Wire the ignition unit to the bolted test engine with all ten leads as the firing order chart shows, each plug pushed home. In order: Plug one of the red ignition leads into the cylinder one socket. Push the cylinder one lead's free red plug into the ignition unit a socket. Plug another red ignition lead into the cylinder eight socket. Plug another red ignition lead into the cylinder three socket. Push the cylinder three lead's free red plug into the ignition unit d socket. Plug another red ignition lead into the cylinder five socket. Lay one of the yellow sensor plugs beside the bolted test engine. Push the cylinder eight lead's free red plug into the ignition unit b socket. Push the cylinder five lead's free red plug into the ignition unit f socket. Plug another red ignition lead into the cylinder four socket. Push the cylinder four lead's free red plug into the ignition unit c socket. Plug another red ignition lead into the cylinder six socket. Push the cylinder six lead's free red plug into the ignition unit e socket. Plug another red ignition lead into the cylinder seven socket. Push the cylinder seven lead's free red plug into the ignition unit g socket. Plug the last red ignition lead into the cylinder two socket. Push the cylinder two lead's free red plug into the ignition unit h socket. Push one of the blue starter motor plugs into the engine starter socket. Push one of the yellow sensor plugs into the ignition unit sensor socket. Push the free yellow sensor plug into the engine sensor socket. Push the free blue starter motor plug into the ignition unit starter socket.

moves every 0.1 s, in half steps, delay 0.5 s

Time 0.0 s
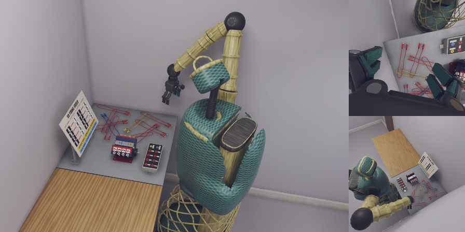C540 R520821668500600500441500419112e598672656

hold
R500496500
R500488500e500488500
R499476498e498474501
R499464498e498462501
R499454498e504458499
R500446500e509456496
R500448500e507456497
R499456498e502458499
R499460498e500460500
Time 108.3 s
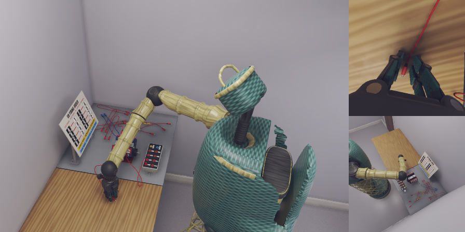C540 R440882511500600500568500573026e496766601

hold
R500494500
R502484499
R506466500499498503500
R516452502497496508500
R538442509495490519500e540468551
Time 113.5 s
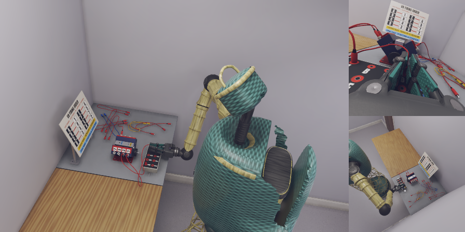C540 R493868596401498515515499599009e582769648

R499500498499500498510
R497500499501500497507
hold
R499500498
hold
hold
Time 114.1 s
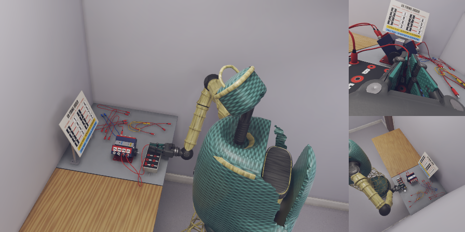C540 R493868596401499514514500599009e583769648

hold
R506498498
R514496497
R525488497
R533480496499500496500
R542476496496500484500
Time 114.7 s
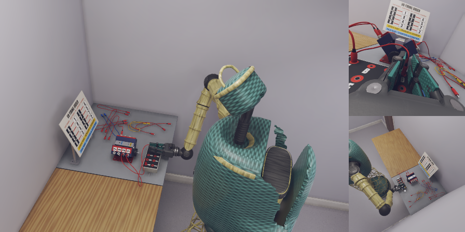C540 R493868596401500514514499599016e582769648

R547474494495500472500
R546480497493500462500
R540488497491500456500
R536492499491500456500
R530494501493500460500
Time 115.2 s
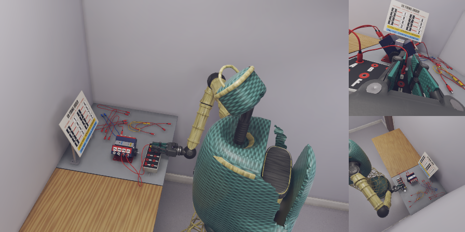C540 R500865596401505515515500599016e592764649

R525496503492500464500
R520498503493500466500
R521498505491500467505
R519496514490500470500e575512472
R517496526491502471500
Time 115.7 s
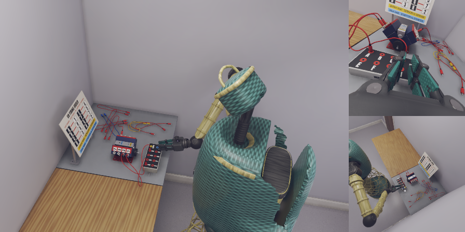C540 R510862596410542514516500599016e625753647

R517500532491504471500
R514500535491506471506
R512500547490508470500
R509502561488512470500
R508502570488514470508
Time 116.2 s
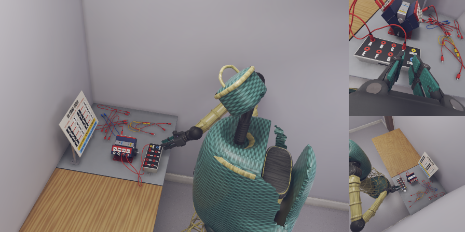C540 R516861599427567510517504598021e647756640

R507502583487516467500
R509502598485518463500
R506504607486522460508
R499506612486524458500
R487510615488528459509
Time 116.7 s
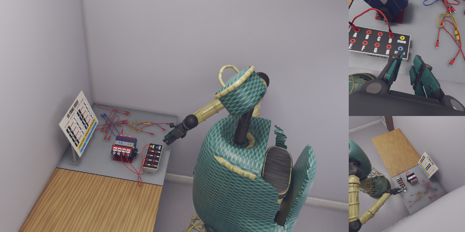C540 R519861613448585508527508596035e651754638

R471514612490530465500
R460522604493530472507
R456532589497528477500
R462538567500522483500
R473542545500516489500
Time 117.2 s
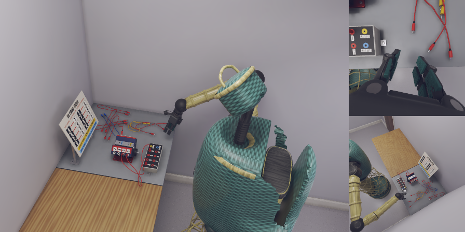C540 R520863641480598502549508587051e639752643

R484538526502510493500
R496528510
R500518500504502499503
R500508496503500501503
hold
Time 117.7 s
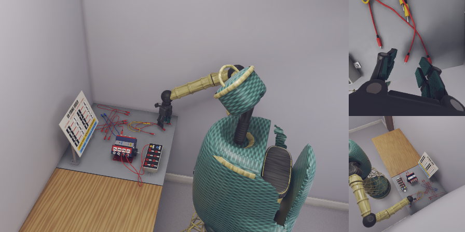C540 R510871663498600499568502574058e613750649

hold
hold
hold
hold
R499504498499500498465
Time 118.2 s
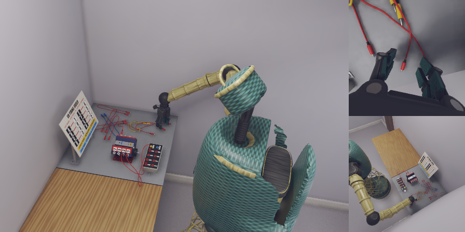C540 R509876664499600500569501573061e609751650

R499510496
R500514494
R500514494
R500516496
R499518498
R500518500
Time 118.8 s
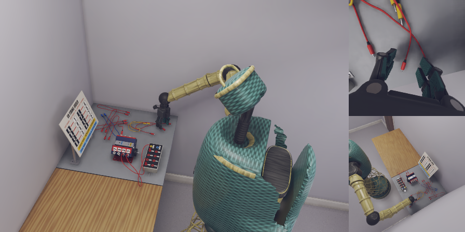C540 R509876664500600500569500573051e608751650

R500514500
R499508498
hold
R499506498500500500474
hold
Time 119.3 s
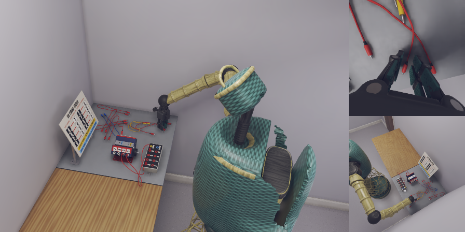C540 R509881663500600499569500572026e605752650

hold
hold
hold
hold
hold
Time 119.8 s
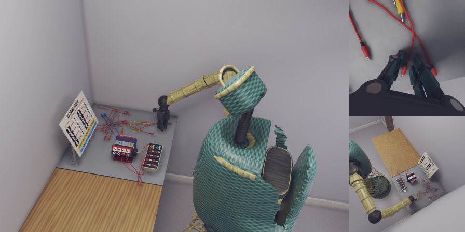C540 R509882663501600500569499572021e604752650

hold
R499496498
R497484499
R493462503
R484440508e514494499
R471422518e511490500
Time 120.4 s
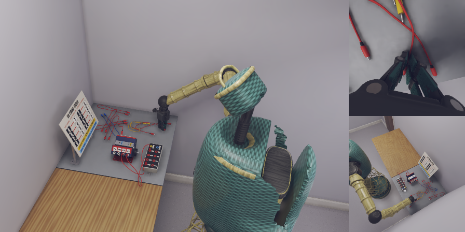C540 R509882663501600500569500573009e604752650

R456410526
R446400532500498500500
R443396535502494499500
R452398530502480499500
R461400522501464497500
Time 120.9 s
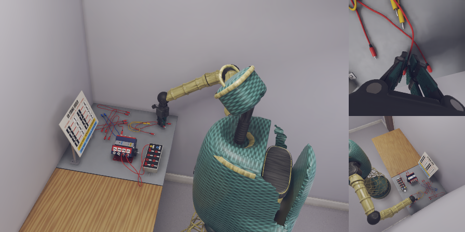C540 R506871666500600500569500573009e608750650

R475404512502448499500
R485406506500434500500
R494410502500426500500
R496410501500424500500
R494410502502422499500
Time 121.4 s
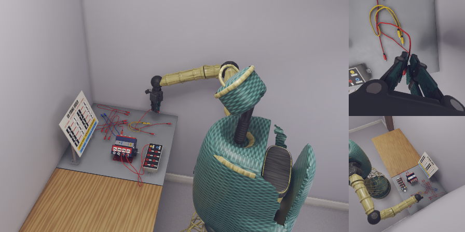C540 R493844674500600500558500582009e604744650

R494410502502422499500e506492500
R496410500502422499500
R496412501500420500500
R494410502500420500500
R494410502501422497500
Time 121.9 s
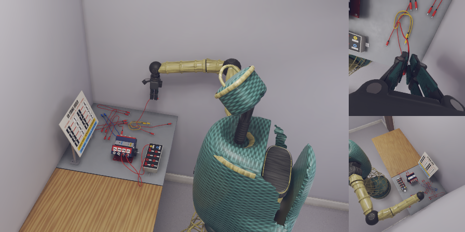C540 R490819676500600500494500600009e607740650

R494410502502422499500
R494410502502424499500
R496408501502432499500
R497406499502442499500
R497404499500458500500
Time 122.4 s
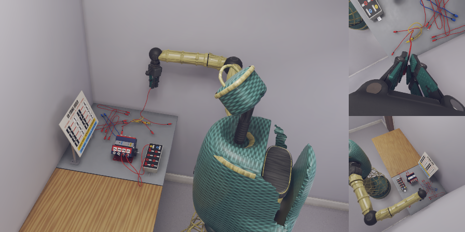C540 R489795677500600500429500570009e607736650

R499404498499476498500e482480498
R499410498501490497500
R499424496
R499444496
R501464497500500500500
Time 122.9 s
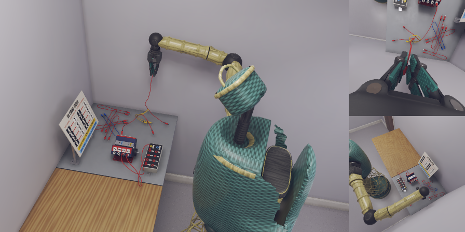C540 R488770678499600500402499520009e605730649

R501482497
R499494498
hold
hold
hold
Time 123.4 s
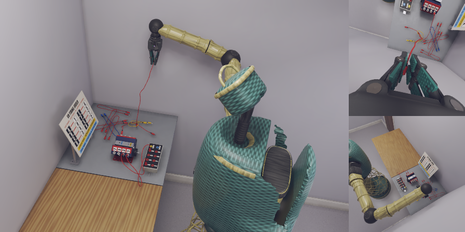C540 R488753677500600500401500515009e602726649

hold
hold
hold
hold
hold
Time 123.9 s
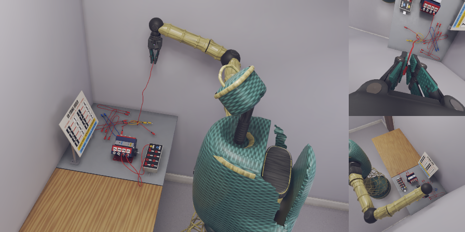C540 R488752678500600500401500515009e601725649

hold
hold
hold
hold
hold
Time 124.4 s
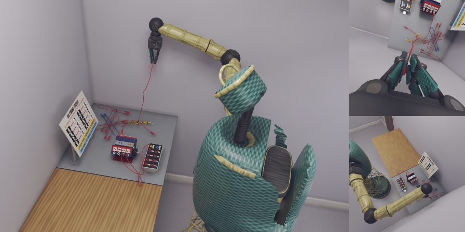C540 R488752678500600500401500515009e601725649

R495486493
R487472490
R474448482
R464430475
R456416470
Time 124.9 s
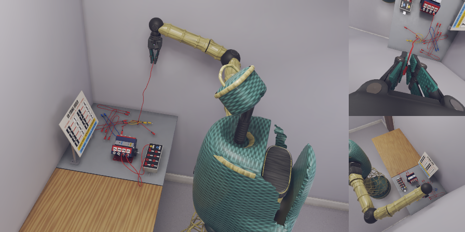C540 R488752677500600500401500515009e601725649

R454414466
R456416466e452442482
R460420469e464428475
R471438475e475432475
R482460481e488452481
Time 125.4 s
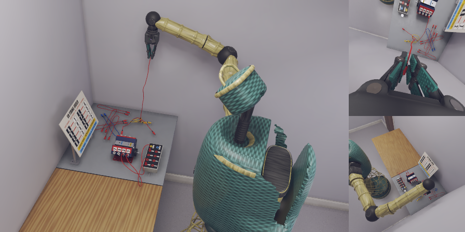C540 R481738674500600500401500515009e593717647

R493482492e497478493
hold
hold
hold
hold
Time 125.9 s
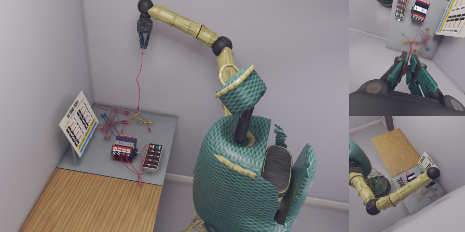C540 R472720667500600500401500515009e583701641

hold
R496492484
R495492483
R496494484
R496496489
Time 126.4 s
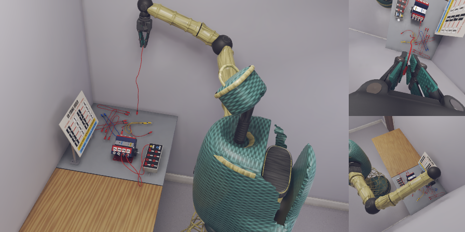C540 R472720669500600500401500515009e583700641

hold
hold
R504502505
hold
hold
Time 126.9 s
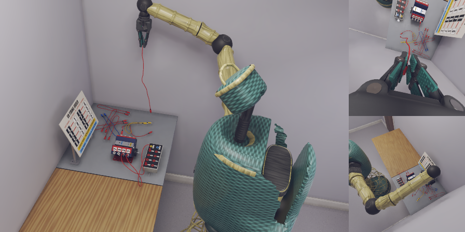C540 R471719666500600500401500515009e583699641

hold
hold
hold
hold
hold
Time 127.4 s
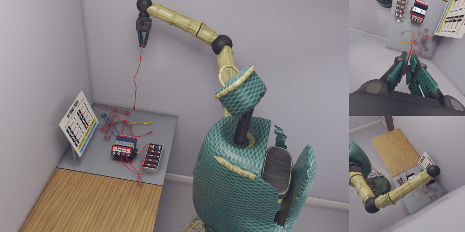C540 R472719667499600500401499515009e583700641

hold
hold
hold
hold
hold
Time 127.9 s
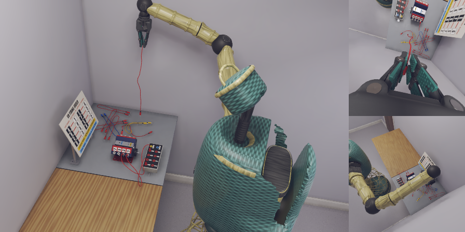C540 R471719666500600500401500515009e583700641

hold
hold
hold
hold
hold
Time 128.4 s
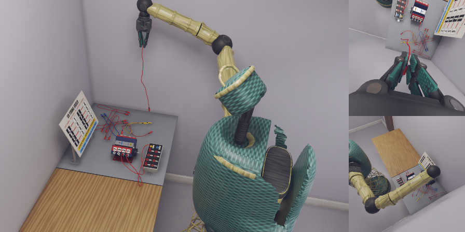C540 R471719667500600500401500515009e583700641

hold
hold
hold
hold
R499496492
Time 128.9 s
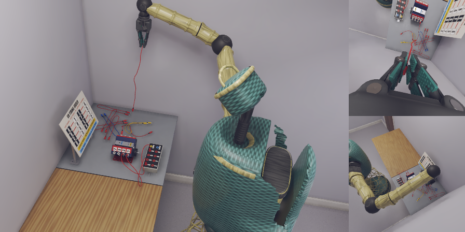C540 R471719666500600500401500515009e583700641

R498496490
R499496487
R500498485498500501500
R499496477496500500500
R497494467496500500500
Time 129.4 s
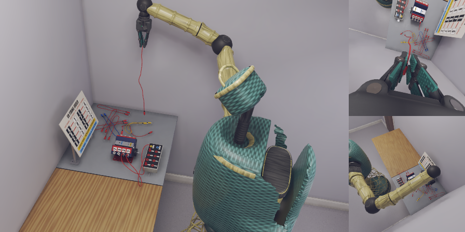C540 R471719666500600500401500515009e583700641

R496494452496500500500
R495494444494500500500
R496492435492500501500
R495492427490500502500
R493494417490500502500
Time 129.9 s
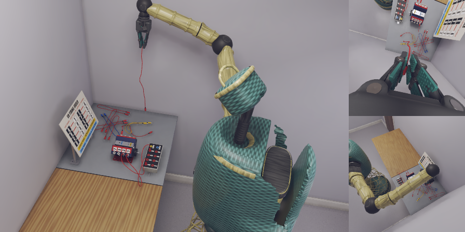C540 R471718661500600498401500515009e583700641

R489494407490500502500
R487494396487500501500
R487494387486498501500
R485494381486498501500
R484496377484500502500
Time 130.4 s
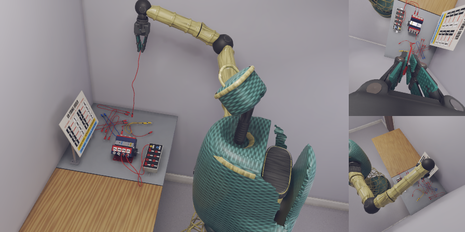C540 R469717644498600492401500515009e584699641

R482500374484500502500
R480506373484500502500
R478512373484500502500e469498493
R476518374484500502500
R475524377484500502500
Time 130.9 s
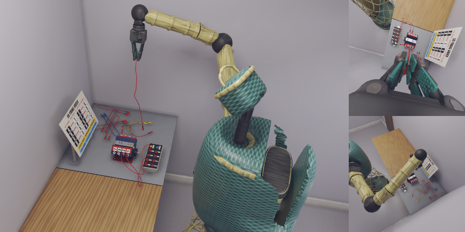C540 R465716614497598481401500515009e581696639

R474530379484500502500
R474538381482500503500
R473544384482500503500
R471552389484500502500
R471560393484500502500
